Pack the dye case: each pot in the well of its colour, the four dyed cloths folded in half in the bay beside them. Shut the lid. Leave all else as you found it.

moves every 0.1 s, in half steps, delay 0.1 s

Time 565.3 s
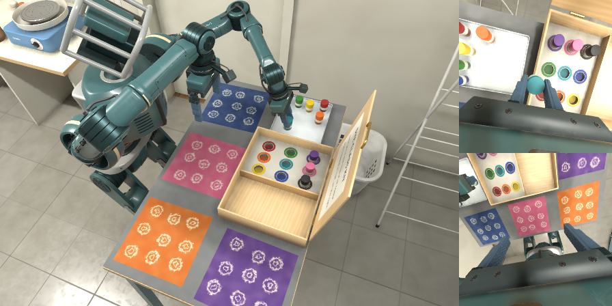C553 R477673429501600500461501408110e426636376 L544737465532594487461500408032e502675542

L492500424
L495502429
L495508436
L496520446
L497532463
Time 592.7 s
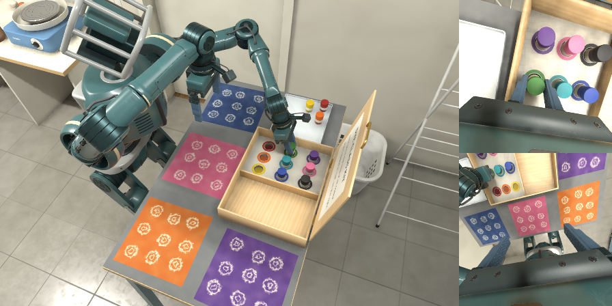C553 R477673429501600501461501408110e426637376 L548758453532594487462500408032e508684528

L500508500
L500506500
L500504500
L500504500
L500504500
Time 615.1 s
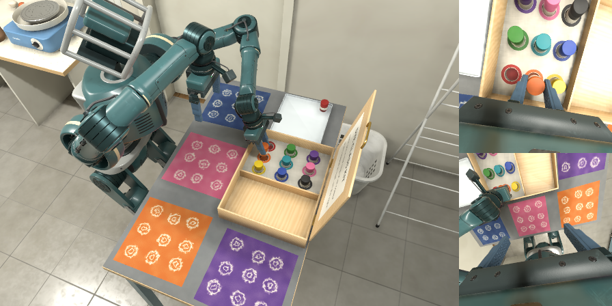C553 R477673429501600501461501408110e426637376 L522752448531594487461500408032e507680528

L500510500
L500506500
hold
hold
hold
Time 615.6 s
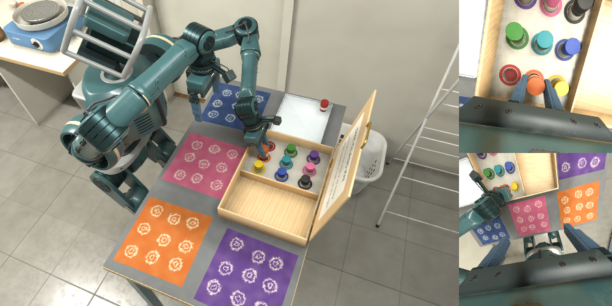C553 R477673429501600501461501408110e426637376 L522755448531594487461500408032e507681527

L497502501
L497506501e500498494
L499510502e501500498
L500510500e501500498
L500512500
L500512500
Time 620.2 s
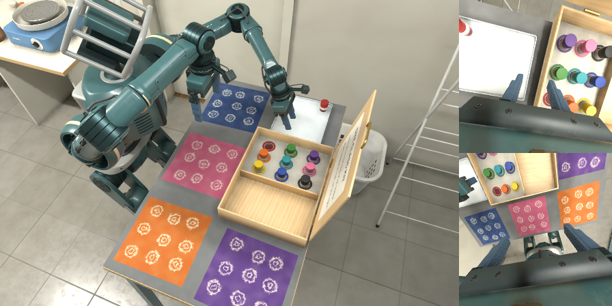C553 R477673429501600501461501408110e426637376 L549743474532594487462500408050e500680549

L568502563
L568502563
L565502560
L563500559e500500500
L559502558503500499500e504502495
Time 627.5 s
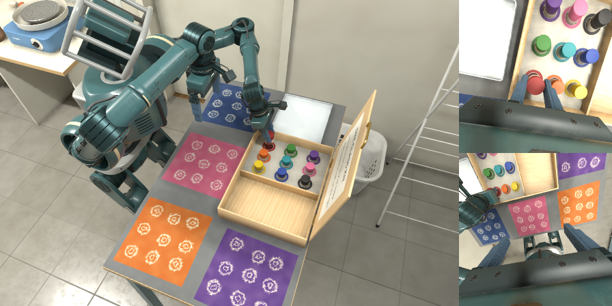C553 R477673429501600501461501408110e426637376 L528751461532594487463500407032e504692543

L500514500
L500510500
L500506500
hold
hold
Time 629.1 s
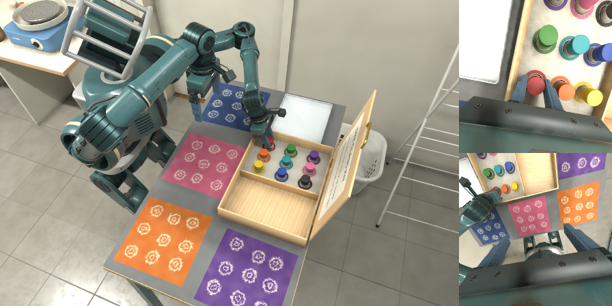C553 R477673429501600501461501408110e426637376 L528760462531594487462500407032e504695543

L500506500
L498506499
L500500500
hold
hold
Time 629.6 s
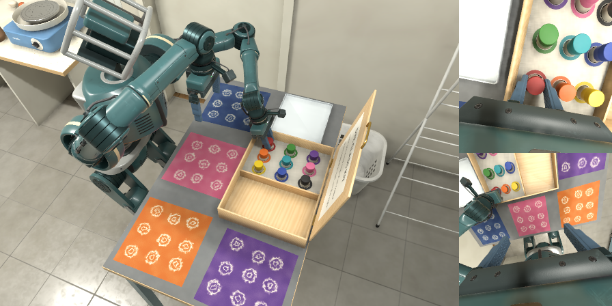C553 R477673429501600501461501408110e426637376 L528760462532594487462500407032e504696543

hold
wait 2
L500500500500502500510
L500500500500502500508
L498500499500500500500
hold
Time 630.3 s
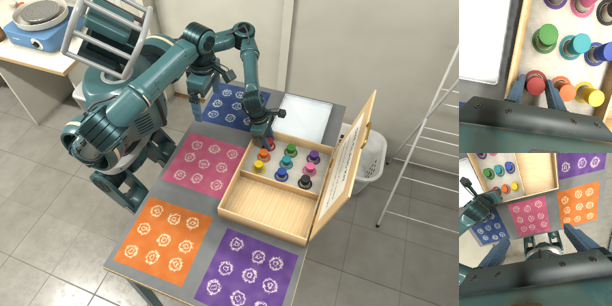C553 R477673429501600501461501408110e426637376 L528760462531594487462500408040e504696543

L500500500
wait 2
R500502500500500500460 L500498500
R503502499500500500460 L500494500
R503504497500500500460 L500486500
R504508495 L501480498
R506510494 L501474498
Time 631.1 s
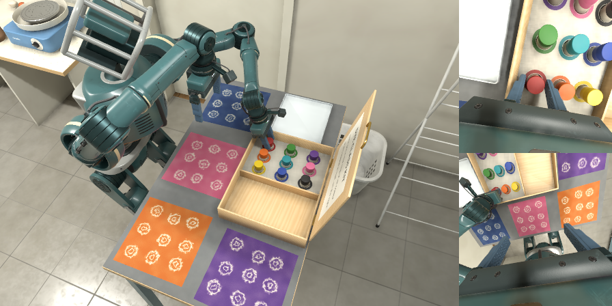C553 R477674429501600501461501408110e427637376 L528759462531594487462500408040e504695543

R509512492 L501470498
R509514492500500500460 L502464501
R511518491500500500460 L500456500500500500513
R512520487500500500465 L497448501501500503500
R515522486 L493444502503500505500
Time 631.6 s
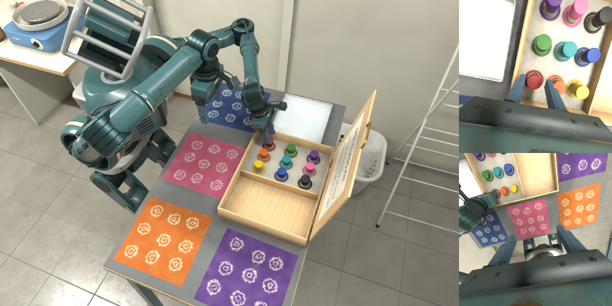C553 R480677427501600501461501408078e428639374 L528750462532594487462500408045e504692544

R517524486 L485440508504500508500
R517528484 L472444514503500509500
R518532483 L458452520503500511500
R520532483 L446466525505500512500
R523536480e508512494 L439476529505500510500
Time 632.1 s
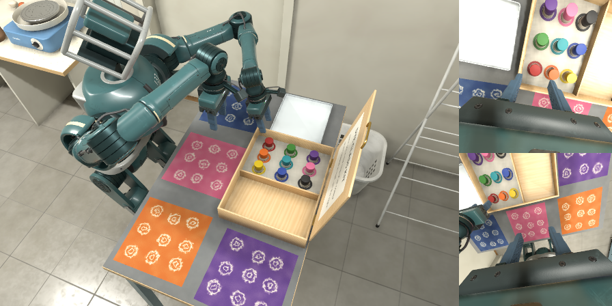C553 R484684423501600501461501408052e430643371 L521735465525596489462500408053e502686546

R524538478 L436486532505500512500e487486521
R526540477 L434490530505500512500
R529542475 L434490532507500513500
R530546476 L434490530505500512500
R532550478 L434490530505500512500
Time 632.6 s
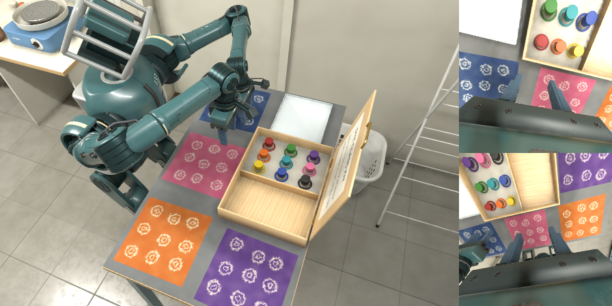C553 R491695417501600501461501408052e433648369 L504731473515599494461500408053e499683552

R534552485 L432492523505500512500
R536556492 L431492512505500512500
R540560506 L433494492505502512500e509480471
R540562519e538524525 L437496472505502512500
R539556531499500502500e539520535 L450498457503500509500
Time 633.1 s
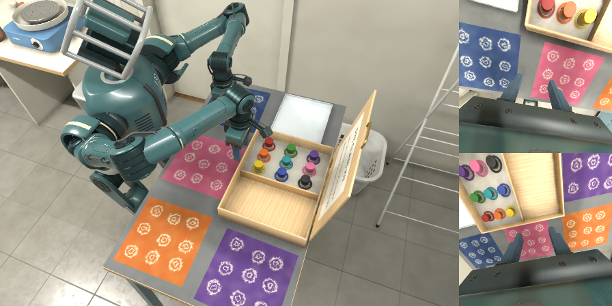C553 R501710414501600501461501408052e440656369 L486729477505600498461500408053e499680552

R538550541 L464500449503500505500
R531544547 L474502450501500503500
R526538550 L477502451
R521530546 L482502457
R518524543 L484502464
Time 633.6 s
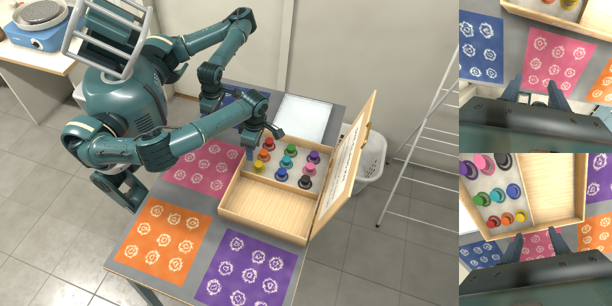C553 R510723425499600500461500408052e451662380 L476729464500600500461501408053e505676534

R516520536 L487502469
R513518531 L487500473
R511516524 L490500478
R509512519 L493502483
R504508514 L497502489
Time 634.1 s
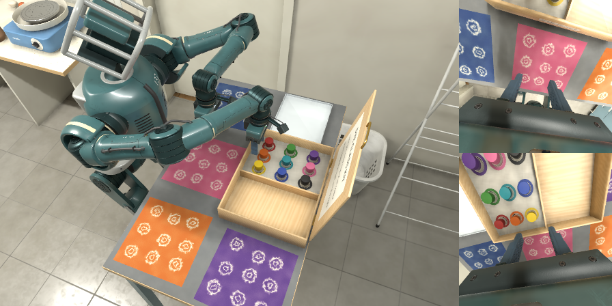C553 R514728434500600500461500408052e456666388 L472729456500600500461500408053e506675524

R502504507 L498500493
hold
hold
hold
B496499500
B485495500
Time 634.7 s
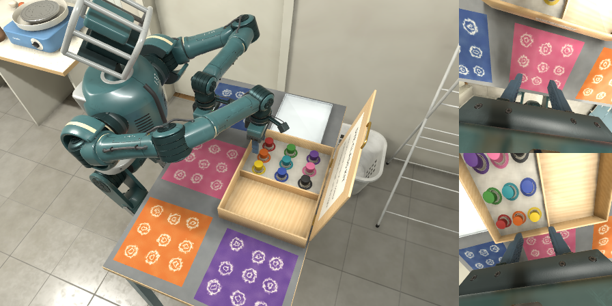C553 R515729436500600500461500408052e457667389 L472729454500600500461500408053e506675522

B470490500
R496496501 L496498501500500500500 B457485500
B451483500
B453484500
B462488500
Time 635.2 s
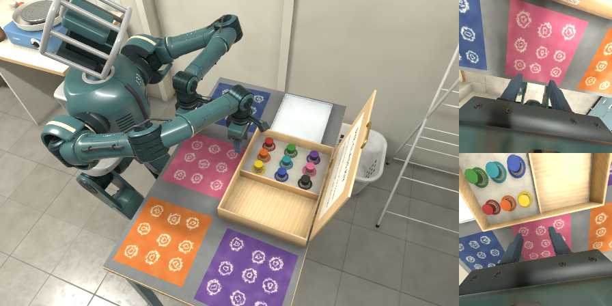C553 R497729438500600500461500408052e439667390 L454729456500600500461500408053e489675523

B476492500
hold
hold
L503502499
hold
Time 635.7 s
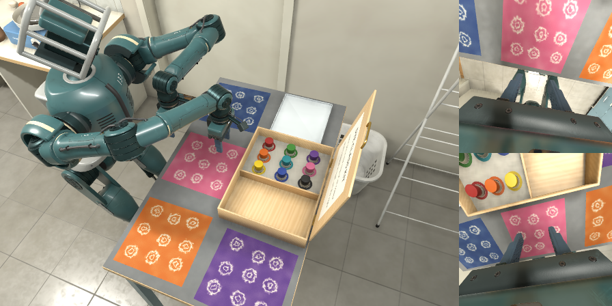C553 R485729438500600500461500408052e427667391 L442730456500600500461500408053e477675524

hold
hold
hold
R500508500 L500508500
R499518502 L499518502
R499536504 L499536504
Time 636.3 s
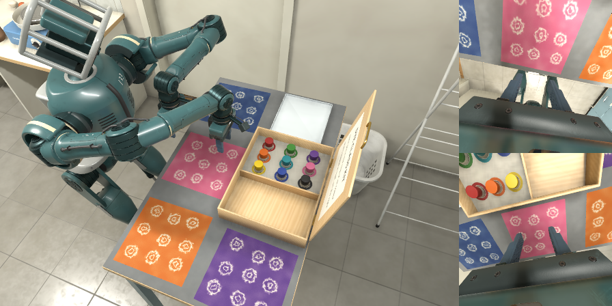C553 R485730438500600500461500408052e428667391 L442730456500600500461500408053e477675524

R499552504 L499552504
R501570504 L499570504
R500582506 L498582506501500498500
R498588508 L498586508
R498584506501500498500 L496582505e504538489
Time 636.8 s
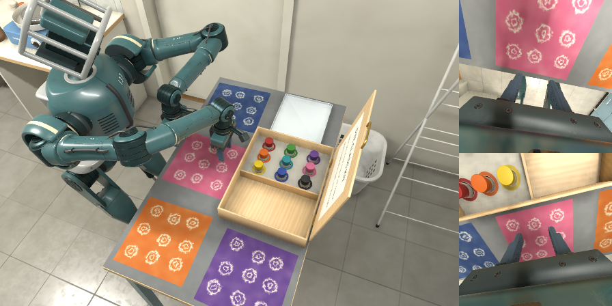C553 R485745440500600500461500408052e430674391 L442746457500600500461500408053e479684523

R499574504 L499574504
R499564502 L499562502
R499552502 L499550502
R500538500 L500538500
R500524500 L500526500
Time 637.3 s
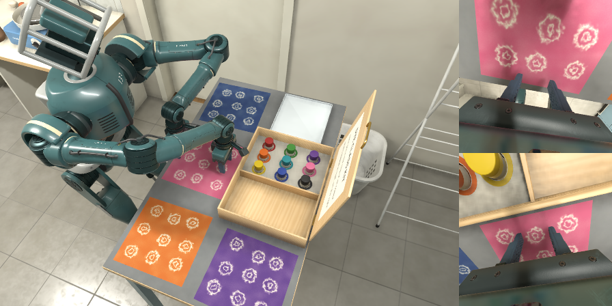C553 R485765441500600500461500408052e433684393 L442764458501600500461500408053e480694521

R500516500 L499514502
L500506500
L500502500502500501500
hold
hold
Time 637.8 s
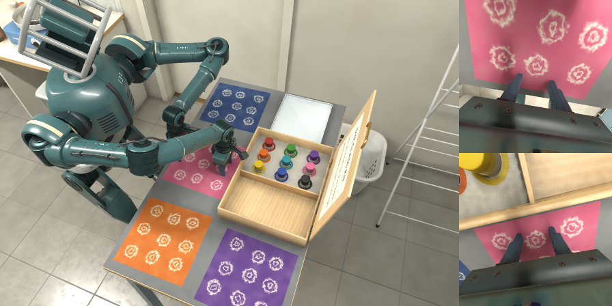C553 R485769441500600500461501408052e433687393 L442768458500600501461501408053e480696520

L500500500
R503508499 L503506499
R505514497 L503512499
R504518499 L504514499
R502518501 L504514499
R502516501 L503510499
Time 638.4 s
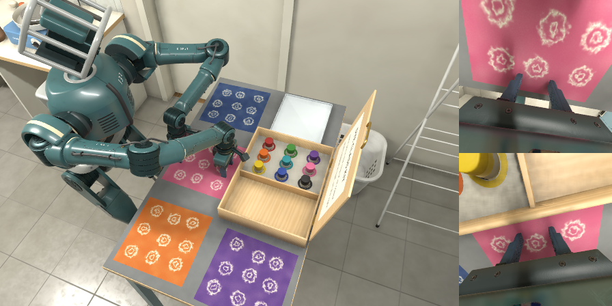C553 R486771440500600501461501408052e434688394 L443770458500600501461501408053e480698520

R502514501 L503510499
R502510501
R502508501 L503508499
L503506499
hold
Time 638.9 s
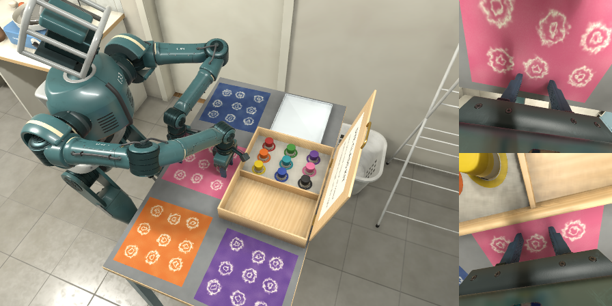C553 R486771440501600500461501408052e434689394 L443770458500600500461501408052e480698521

R502506501 L503504499
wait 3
L502506501
R500506500500500500495 L502506501501500498494
hold
R501506498500500500497
hold
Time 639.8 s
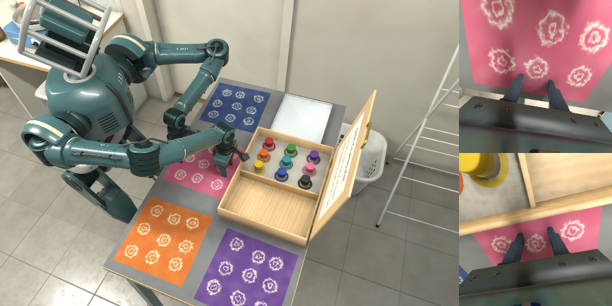C553 R486771440501600500461501408045e434689394 L443770457501600500461501408047e480698520

R500508500500500500496 L501506503502500501494
hold
R500506500500500500493 L501506503502500501494
hold
hold
